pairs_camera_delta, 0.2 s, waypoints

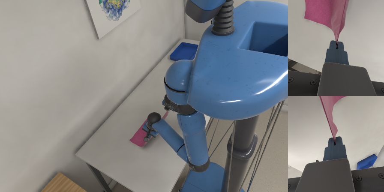R 177 81 1517, 9 30 95, -82 -51 24, 2. L 33 250 1372, -10 56 82, 82 51 -25, 2. Base. Camera 2086, -16 -72 -68

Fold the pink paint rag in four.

R: position x=+22 y=+19 z=+0 rotation rx=-0.2 ry=+0.2 rz=-0.1 grip=-2 | L: position x=+22 y=+19 z=+0 rotation rx=-0.3 ry=+0.1 rz=-0.1 grip=-2 | base forward=+0 left=+0 turn_left=+0.0
